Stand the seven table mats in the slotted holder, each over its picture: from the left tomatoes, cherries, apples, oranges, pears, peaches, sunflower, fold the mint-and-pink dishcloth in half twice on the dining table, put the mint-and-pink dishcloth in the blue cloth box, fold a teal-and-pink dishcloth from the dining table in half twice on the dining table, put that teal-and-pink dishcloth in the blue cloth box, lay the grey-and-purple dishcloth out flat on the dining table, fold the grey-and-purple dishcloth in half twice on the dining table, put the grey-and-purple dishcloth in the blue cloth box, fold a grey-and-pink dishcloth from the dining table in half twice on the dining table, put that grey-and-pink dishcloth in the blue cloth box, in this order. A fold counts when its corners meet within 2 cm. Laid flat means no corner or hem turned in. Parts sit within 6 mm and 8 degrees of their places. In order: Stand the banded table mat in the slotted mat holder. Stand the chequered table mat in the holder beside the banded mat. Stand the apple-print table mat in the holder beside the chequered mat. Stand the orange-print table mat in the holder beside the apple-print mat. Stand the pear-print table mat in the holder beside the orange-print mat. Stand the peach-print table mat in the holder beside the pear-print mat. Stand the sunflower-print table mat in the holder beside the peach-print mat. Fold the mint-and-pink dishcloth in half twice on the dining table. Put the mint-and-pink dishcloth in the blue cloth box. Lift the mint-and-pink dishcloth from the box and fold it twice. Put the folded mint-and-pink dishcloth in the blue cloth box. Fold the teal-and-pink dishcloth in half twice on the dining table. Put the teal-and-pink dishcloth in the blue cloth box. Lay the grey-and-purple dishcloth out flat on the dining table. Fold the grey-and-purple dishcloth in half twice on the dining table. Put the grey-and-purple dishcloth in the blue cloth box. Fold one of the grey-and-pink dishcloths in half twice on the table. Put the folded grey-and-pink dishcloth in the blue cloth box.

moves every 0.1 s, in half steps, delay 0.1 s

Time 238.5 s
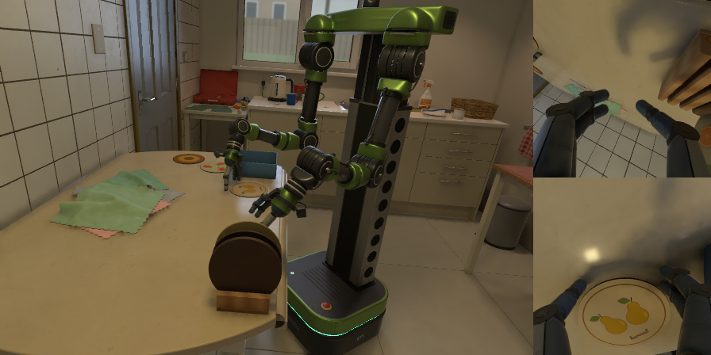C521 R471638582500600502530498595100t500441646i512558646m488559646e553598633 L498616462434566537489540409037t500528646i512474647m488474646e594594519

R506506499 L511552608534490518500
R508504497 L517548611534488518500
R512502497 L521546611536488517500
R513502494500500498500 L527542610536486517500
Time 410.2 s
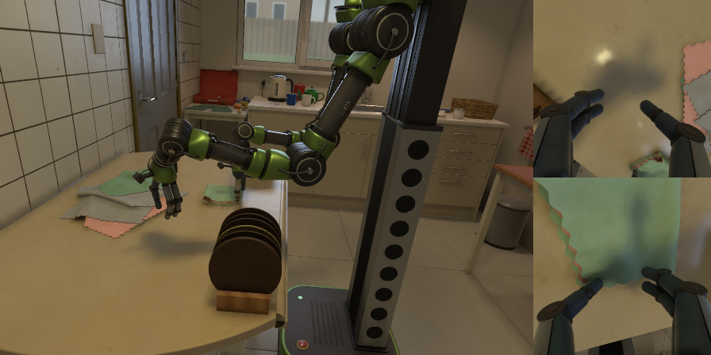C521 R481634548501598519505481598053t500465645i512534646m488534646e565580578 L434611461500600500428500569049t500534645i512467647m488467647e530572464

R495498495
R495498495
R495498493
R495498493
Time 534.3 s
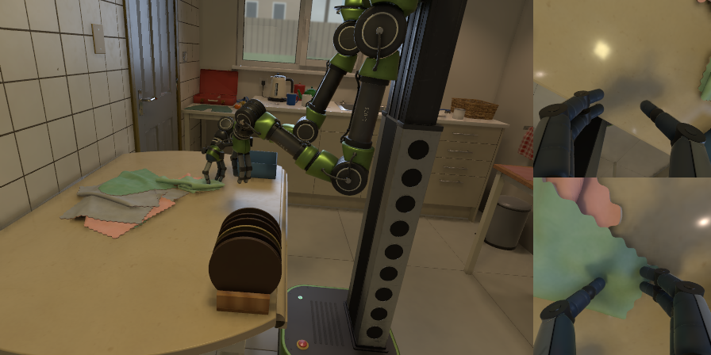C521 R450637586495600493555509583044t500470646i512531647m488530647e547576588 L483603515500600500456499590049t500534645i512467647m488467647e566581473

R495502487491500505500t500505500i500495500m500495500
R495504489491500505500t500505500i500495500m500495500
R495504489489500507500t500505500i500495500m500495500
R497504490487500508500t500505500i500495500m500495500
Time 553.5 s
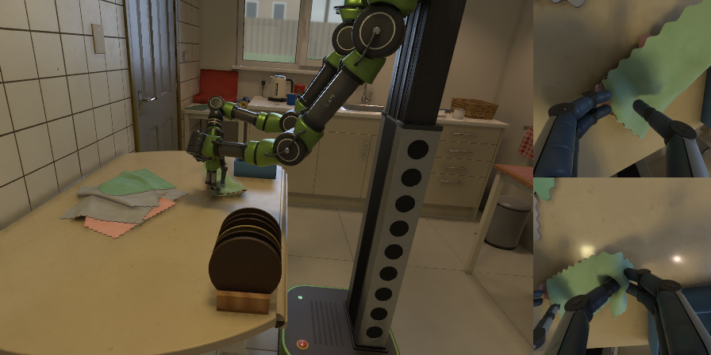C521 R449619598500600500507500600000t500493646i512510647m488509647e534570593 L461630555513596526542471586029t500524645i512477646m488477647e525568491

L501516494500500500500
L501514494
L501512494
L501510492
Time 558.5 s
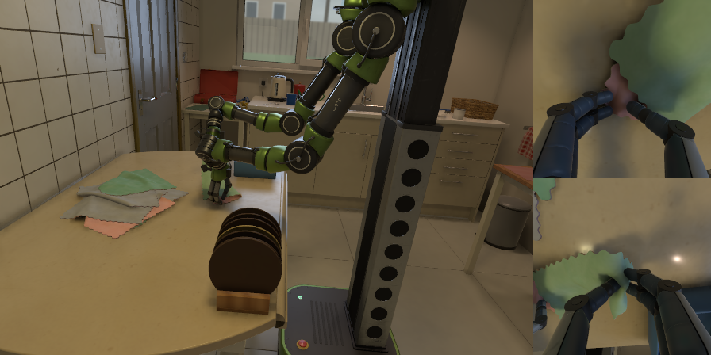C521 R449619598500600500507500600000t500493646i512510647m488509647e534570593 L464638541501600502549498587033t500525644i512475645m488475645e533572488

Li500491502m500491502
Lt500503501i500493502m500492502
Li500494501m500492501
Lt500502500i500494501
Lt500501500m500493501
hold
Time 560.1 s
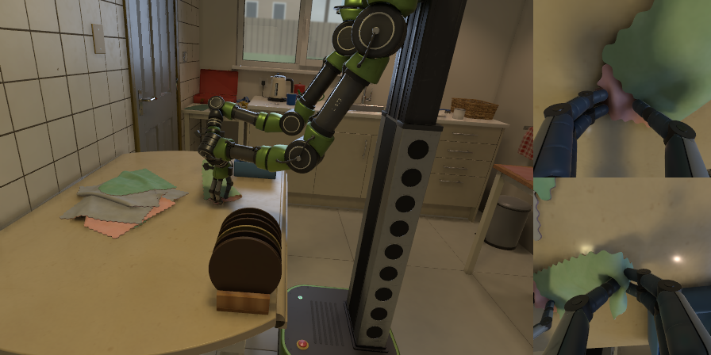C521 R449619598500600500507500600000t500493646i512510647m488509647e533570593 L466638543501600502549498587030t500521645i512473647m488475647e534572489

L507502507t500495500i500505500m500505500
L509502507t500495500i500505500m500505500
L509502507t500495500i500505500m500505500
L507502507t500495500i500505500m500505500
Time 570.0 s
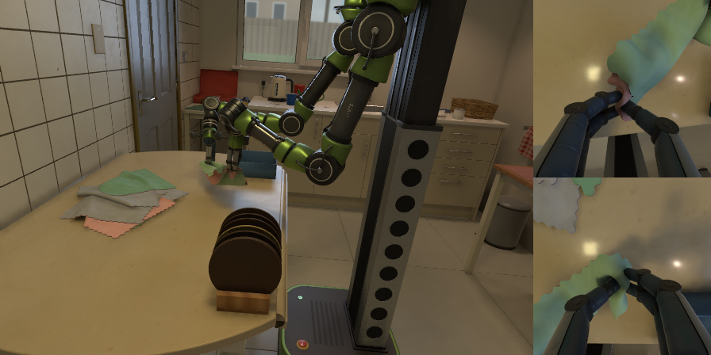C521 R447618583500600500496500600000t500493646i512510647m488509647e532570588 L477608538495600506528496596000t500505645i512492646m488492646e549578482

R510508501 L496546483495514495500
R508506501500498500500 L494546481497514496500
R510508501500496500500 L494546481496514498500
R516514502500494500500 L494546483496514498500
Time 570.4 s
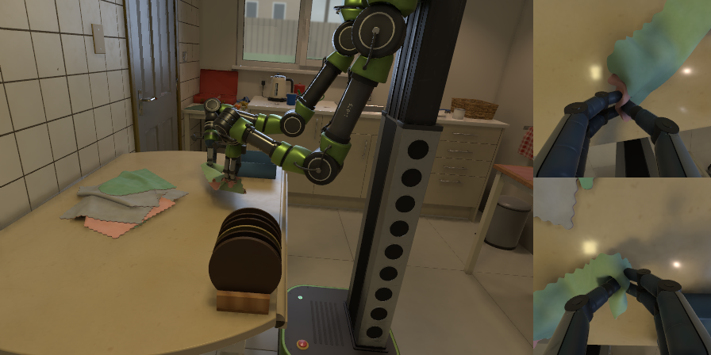C521 R449619583500600500495500600000t500493646i512510647m488509647e533570588 L475616535498600503536498593000t500505645i512492646m488492646e547578482

R524524503500492500500 L494544483496512498500
R530528504500492500500 L494544485496512498500
R530530504500492500500 L494540485498510498500
R528526501500492500500 L495534489498510498500
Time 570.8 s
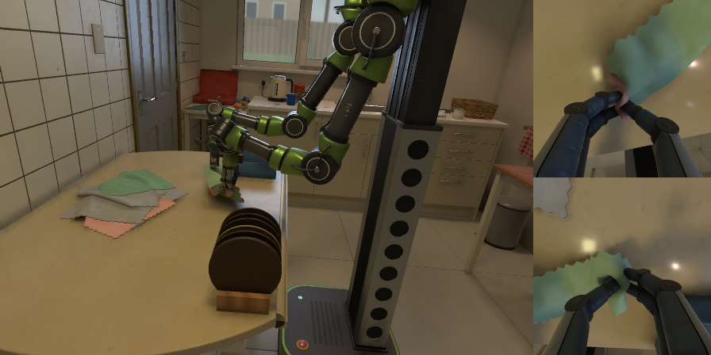C521 R453624584500600499490501599000t500493646i512510647m488509647e536572588 L474624533499600501543499590000t500505645i512492646m488492646e546578482

R526524501500492500500 L495530489498508498500
R526522501500492500500 L493528491498508500500
R526520501500494500500 L493528491500508500500
R528520501500494500500 L493528491500508500500
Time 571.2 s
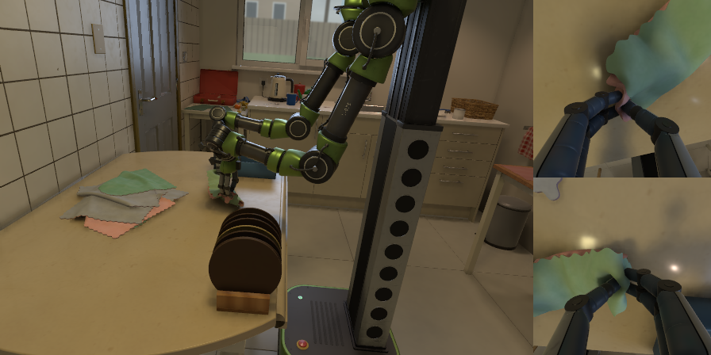C521 R457628584500600499486501599000t500493646i512510647m488509647e540573588 L473629531500600501547499588000t500505645i512492646m488492646e544577482

R528520499502492500500 L493528493500508500500
R526520499502492500500 L491528493500508502500
R524518499500492500500 L491526493500506502500
R522516501500494500500 L493522493500506500500
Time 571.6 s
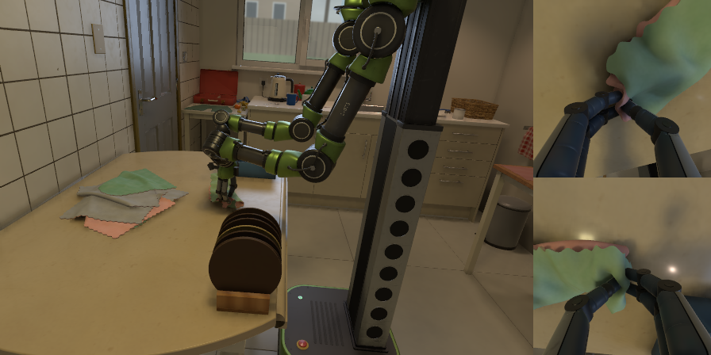C521 R462632584500600500481500598000t500493646i512510647m488509647e543575587 L471635530500600500551500586000t500505645i512492646m488492646e542576482

R518512500 L495516495500504500500
R512508499 L498512496
R508504499500498500500
hold
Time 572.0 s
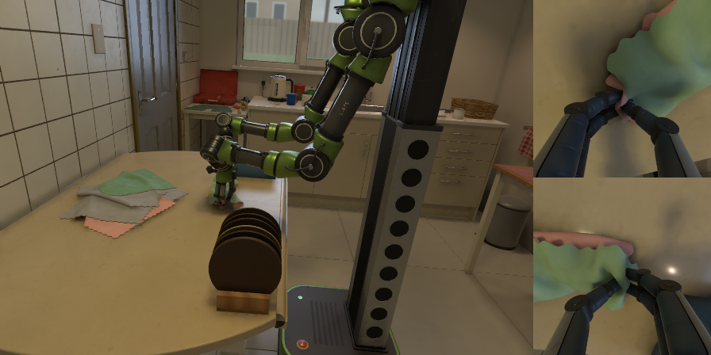C521 R463634585500600500480500598000t500493646i512510647m488509647e545575587 L470637530500600500553499585000t500505645i512492646m488492646e541576483

hold
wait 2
L502502498504502498500
L502504498506502497500
L500508498511500493500
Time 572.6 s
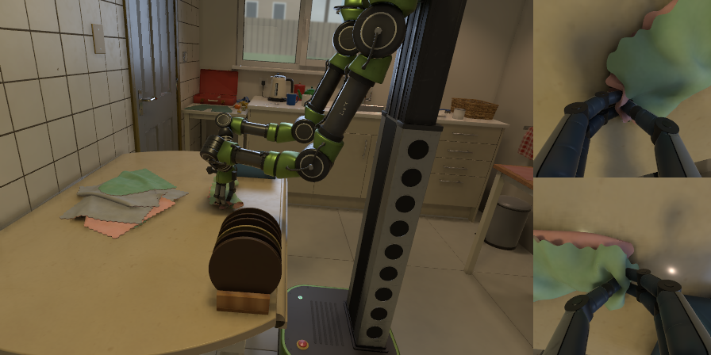C521 R464634585500600500479500598000t500493646i512510647m488509647e545575587 L470637530501600502553498585000t500505645i512492646m488492646e541576482

L500510496513500492500
L500512496513500492500
L502510496511500493500
hold
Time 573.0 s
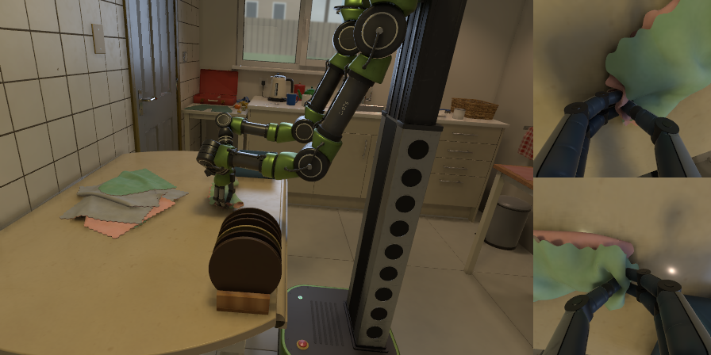C521 R464634585500600500479500598000t500493646i512510647m488509647e545575587 L470638530506599509553489584000t500505645i512492646m488492646e539576482

L502508498
hold
hold
L504508498502498498500t500482490i500514494m500515493
L506508499t500500497i500498498m500499498
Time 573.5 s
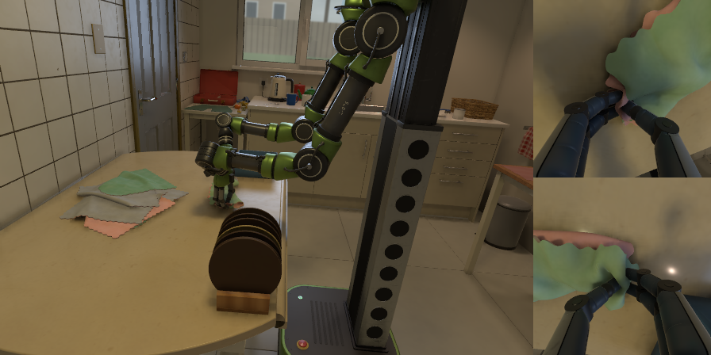C521 R464634585500600500479500598000t500493646i512510647m488509647e545575587 L470638529506599511552487584000t500505645i512492646m488492646e539575481

L506506497t500521500i500481500m500481500
L506506497502496498500t500528501i500475501m500475501
L507502493t500528501i500473502m500472502
L505502491500494498500t500514500i500474502m500476501
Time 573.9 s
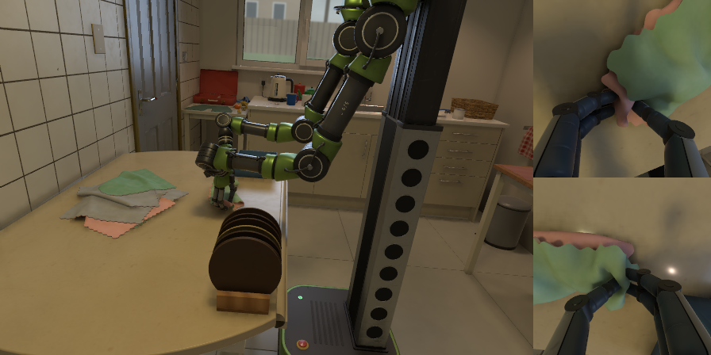C521 R464634585500600500479500598000t500493646i512510647m488509647e545575587 L471638530507599513551486585035t500530645i512478644m488477645e540576481

L503506488i500477502m500480501
L501508488500496498500i500481502m500484501
L502508486500496500500t500499501i500483502
L502508486500494500500t500497500i500497502m500499501
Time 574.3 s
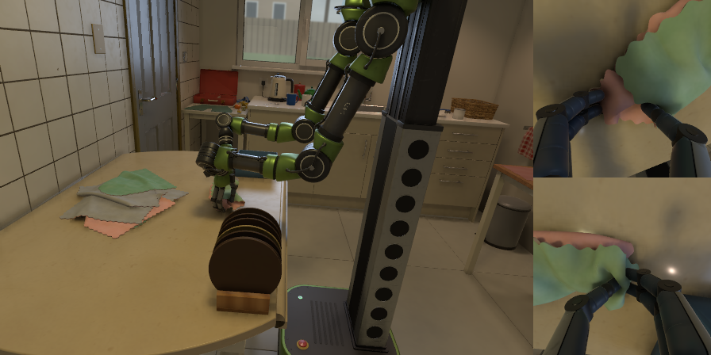C521 R464634585500600500479500598000t500493646i512510647m488509647e545575587 L471637528507599513549486586052t500535645i512467645m488464645e540576480

L504508486500494498500t500491499i500506501m500508501
L504508486500494498500t500485496i500512499m500514499
L505508489t500486496i500511499m500513498
L507506491502494498500t500492498i500507500m500509499
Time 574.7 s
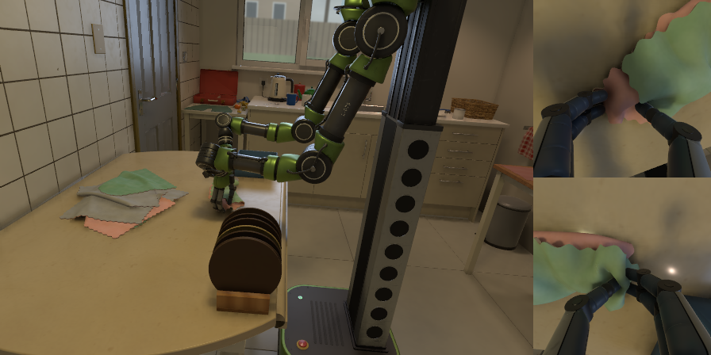C521 R463634584500600500479500598000t500493646i512510647m488509647e545575587 L470638526506599512546486588029t500521642i512477644m488475645e542577480

L505502495t500499501
L505500495t500502502i500500502m500501501
L503500494500498500500
L503502494t500502502
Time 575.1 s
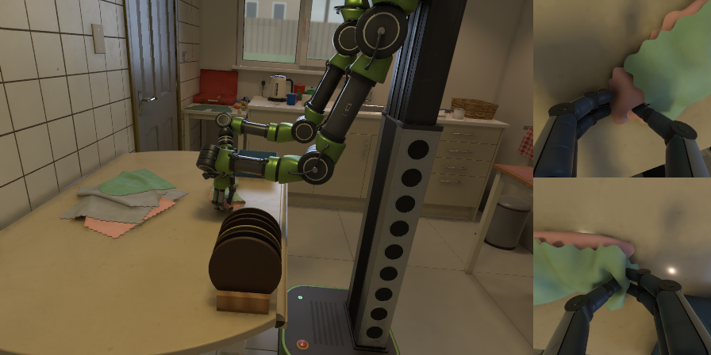C521 R464634585500600500479500598000t500493646i512510647m488509647e545575587 L471638525506599513544485589024t500521644i512481644m488478645e542577479

L502502496500498500500m500499501
Li500497502
L502498498m500499501
L502492498
L502482496
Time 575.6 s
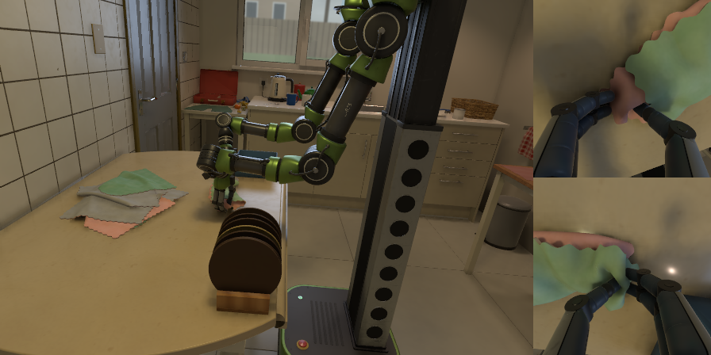C521 R464634585500600500479500598000t500493646i512510647m488509647e545575587 L471638525506599513544485589025t500522645i512481645m488478646e543577479

L502470498i500498501
L498456504498496500500
L493444509494492501500
L483436520490484503500t500505500i500495500m500496500
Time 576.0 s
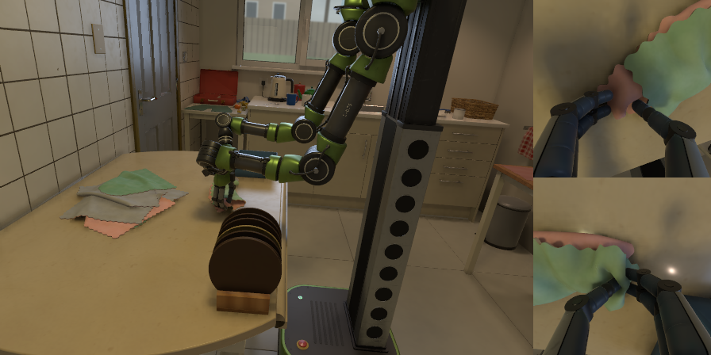C521 R464634585500600500479500598000t500493646i512510647m488509647e545575587 L470633525506599513542486589027t500522645i512479646m488478646e543577479

L475432527485478504500t500512500i500488500m500489500
L470436531485474506500
L472442529485476506500
L481456522489482505500
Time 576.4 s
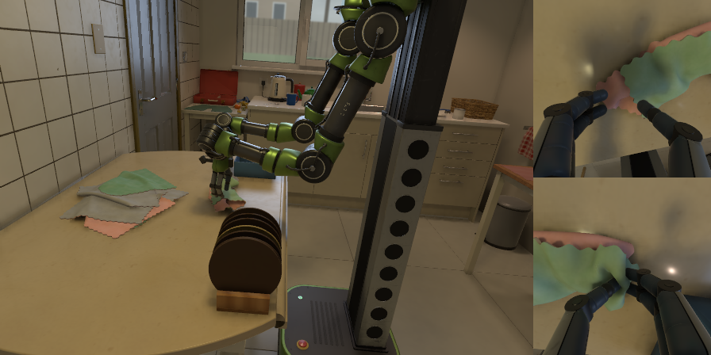C521 R464634585500600500479500598000t500493646i512510647m488509647e545575587 L466622530502600505531494595047t500533645i512469646m488469646e540576482

L488470515492488503500
L493484505
hold
hold
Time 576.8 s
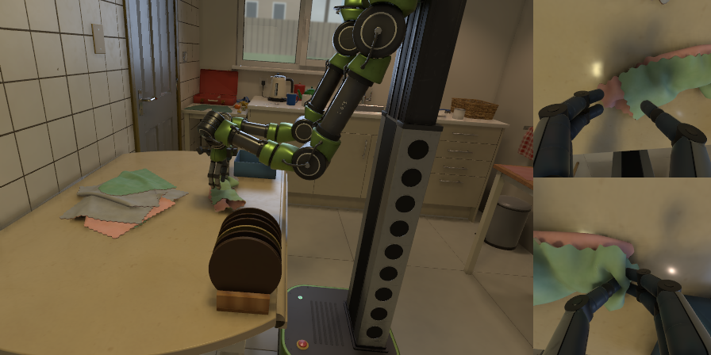C521 R464634585500600500479500598000t500493646i512510647m488509647e545575587 L463617532500600500524500597050t500534645i512467646m488467646e538575483

L502498500
hold
Rm500480490
Rt500514491i500490494m500488493
Rt500496498i500503499m500503498
Rt500483500i500513500m500514499
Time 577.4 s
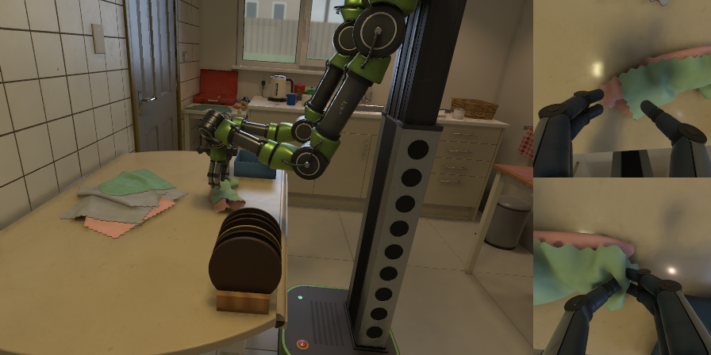C521 R464634585500600500479500598001t500492645i512511646m488509646e545575587 L463617532500600500524500597050t500534645i512467646m488467646e538575484

Rt500481501i500514501m500516500
R498496498t500484501i500512501m500514501
R494494497t500494500i500505500m500506500
R489492495
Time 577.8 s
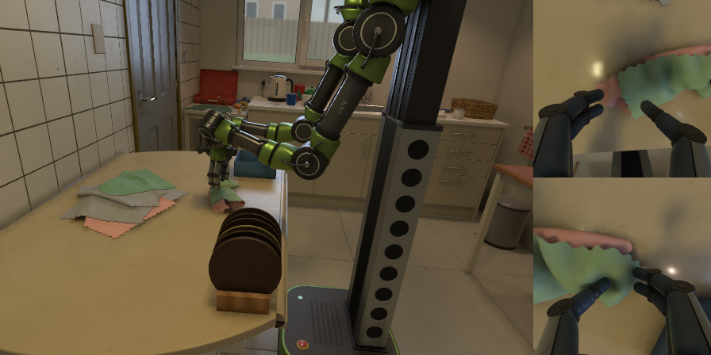C521 R463634584500600500479500598034t500474646i512524647m488525647e545575587 L463617532500600500524500597050t500534645i512467646m488467646e538575484

R485492494t500501500
R481492492
R477494491
R477494491
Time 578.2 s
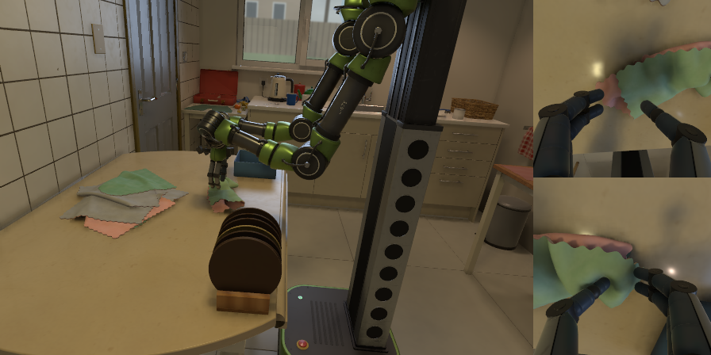C521 R460632583500600500479500598032t500475645i512524646m488524646e542574587 L463617532500600500524500597050t500534645i512467646m488467646e538575484

R479496493
R481496494
R487498494
hold
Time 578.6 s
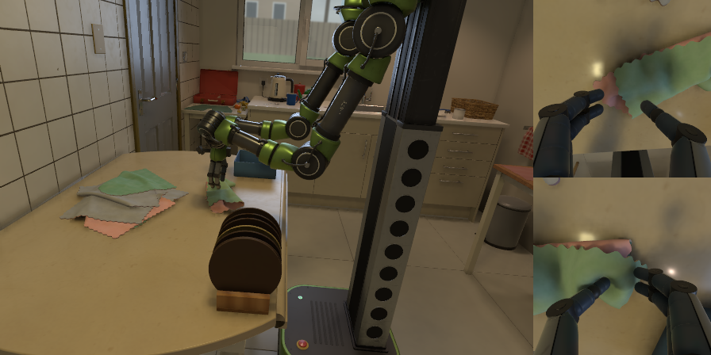C521 R456632582500600500479500598032t500475645i512524646m488524646e538573587 L463617532500600500524500597050t500534645i512467646m488467646e538575484

hold
hold
R502494500
R502490500
R502482502500502500500
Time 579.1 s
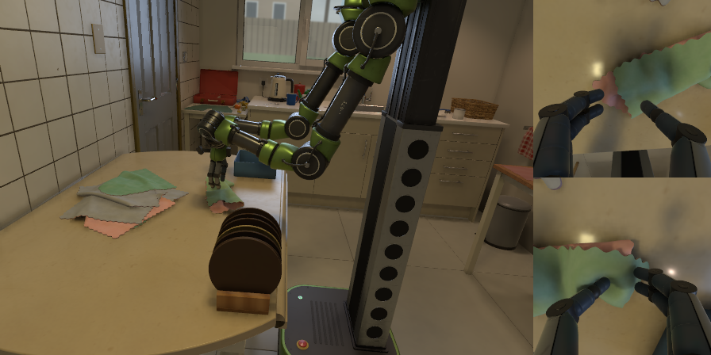C521 R456632582500600500479500598032t500475645i512524646m488524646e538572587 L463617532500600500524500597050t500534645i512467646m488467646e539575483

R502474502500504500500
R501466506500506500500
R501462510500506500500
R500466520500508500500
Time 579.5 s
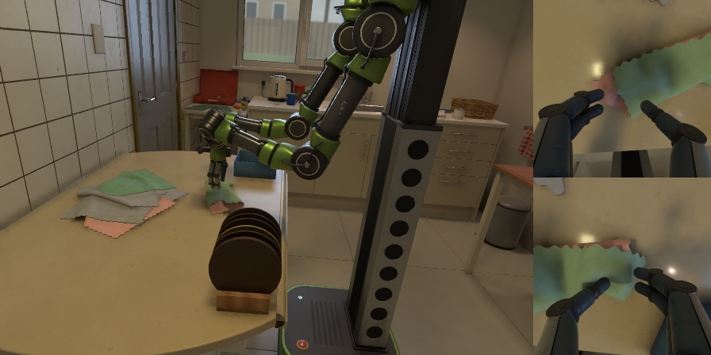C521 R456627583500600500482500598032t500475645i512524646m488524646e538573587 L463617532500600500524500597050t500534645i512467646m488467646e539575483

R499472528500510500500
R498478536500512500500
R499482538500512500500
R500484536502510500500
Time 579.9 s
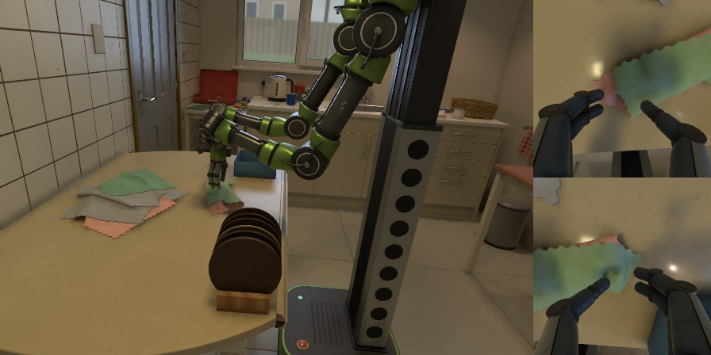C521 R455623589500600499488501599032t500475646i512524646m488524646e538572589 L463617532500600500524500597050t500534645i512467646m488467646e538575484

R500488532502508500500
R499490524502506500500
R500494516500504500500
hold
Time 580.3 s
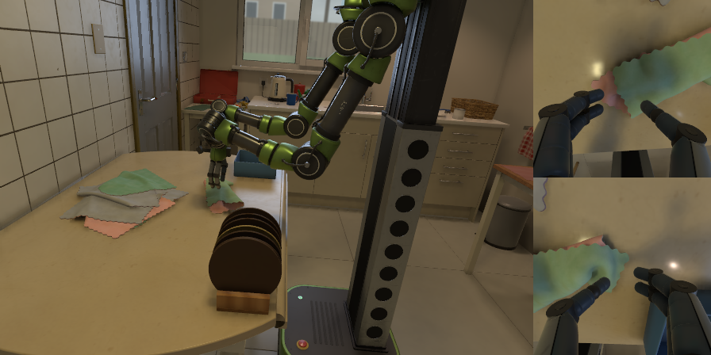C521 R455621594500600500492500600032t500475646i512524646m488524646e538572591 L463617532500600500524500597050t500534645i512467646m488467646e538575484

R502498502
hold
hold
R498502498498500500500t500491500i500509500m500508500
R496508498494498499500t500490500i500510500m500510500
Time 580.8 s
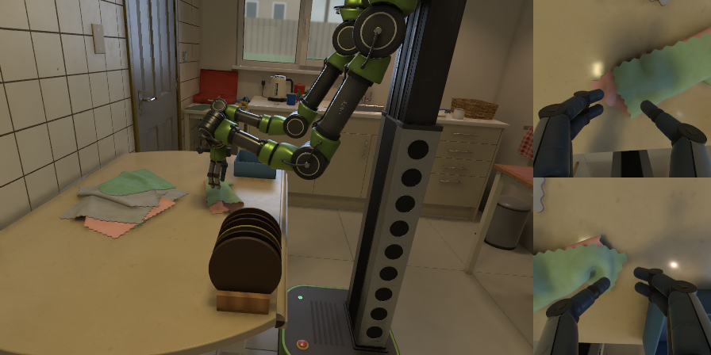C521 R455621594500600500493500600035t500473646i512526646m488526646e537572591 L463617532500600500524500597050t500534645i512467646m488467646e539575483

R491520495486496500500
R487530494480494500500
R487536494480494500500
R488536497482496498500
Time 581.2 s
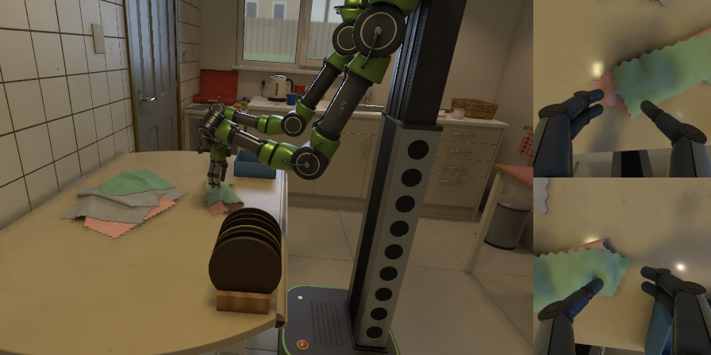C521 R452627593501599489489511599052t500465645i512534646m488534646e534570593 L463617532500600500524500597050t500534645i512467646m488467646e539575483

R494532497488496499500
R496526498
R500524498
R500522498
